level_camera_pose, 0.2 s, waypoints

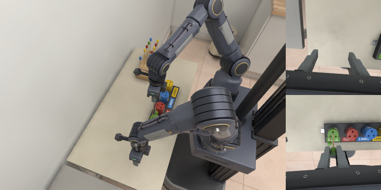R 70 747 536, 1 100 0, 29 0 96, 14. L 1 877 310, 0 100 0, 35 0 94, 70. Base. Camera 1023, 2 80 60, 100 -2 0
R517687384501600500529500596014 L500719327500600500535500594070 B500500500

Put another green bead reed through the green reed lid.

R517689384500600500529500596010 L500719328500600501534499594070 B499500500
